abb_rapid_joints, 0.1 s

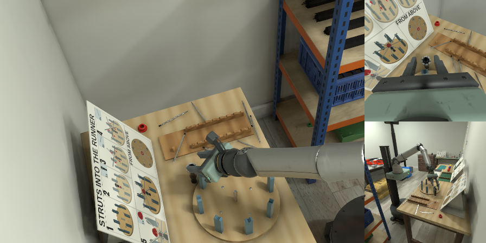R joints -34 58 -54 105 162 0 80, 658 -180 129, 50 -61 -62, -77 -63 0, 46. Torso joints 504. Base. Camera 782 581 1313, -8 -61 -79, -96 27 -11
MoveAbsJ [-34.0,58.1,-54.1,105.2,161.7,-0.2,79.6], vmax, fine, tool0;
g_MoveTo 45.7;
Set_torso [504.5];
Set_base [0.0,0.0,0.0];

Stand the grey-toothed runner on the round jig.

MoveAbsJ [-33.0,59.5,-53.5,104.2,161.9,0.2,80.0], vmax, fine, tool0;
Set_base [0.0,0.1,0.0];
